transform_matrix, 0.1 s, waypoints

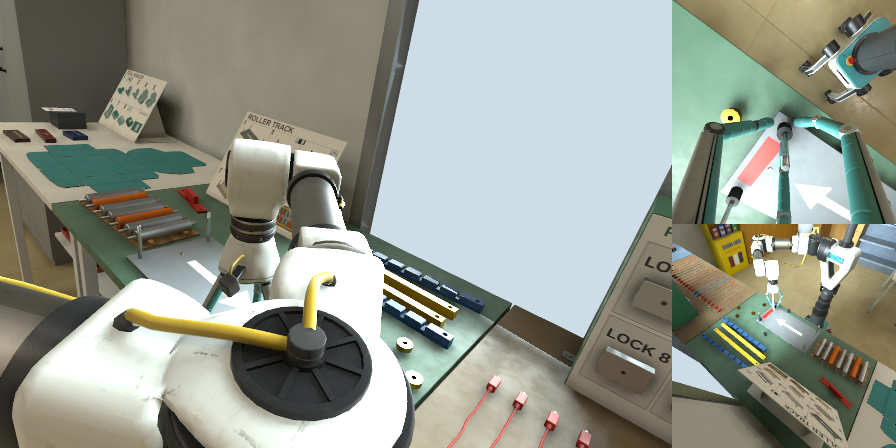R 462 -170 22, 0 0 -100, -26 97 0, 36, tips 0 -24 199, 21 12 199, -22 12 199. Base. Camera 232 -589 453, 62 69 -38, 78 -61 16
matrix: -0.965 -0.261 -0.002 0.462 -0.261 0.965 0.001 -0.170 0.002 0.001 -1.000 0.022; gripper: 0.036; thumb: 0.000 -0.024 0.199; index: 0.021 0.012 0.199; middle: -0.022 0.012 0.199
base: 0.000 0.000 0.000

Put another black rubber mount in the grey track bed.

matrix: -0.968 -0.252 0.000 0.462 -0.252 0.968 0.013 -0.170 -0.003 0.012 -1.000 0.022
